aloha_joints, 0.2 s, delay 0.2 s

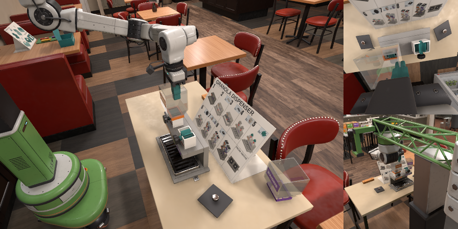R joints 1 70 75 77 -67 -100 -75, 746 -362 1090, 0 1 -100, 2 -100 -1, 3. Torso joints 592. Base. Camera 556 -1012 1549, 19 75 -63, 95 -31 -9
[0.013, 1.223, 1.311, 1.352, -1.167, -1.738, -1.308, 0.03, 0.592, 0.000, 0.000, 0.000]

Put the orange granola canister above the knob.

[0.013, 1.223, 1.311, 1.351, -1.165, -1.738, -1.308, 0.25, 0.592, 0.000, 0.000, 0.000]
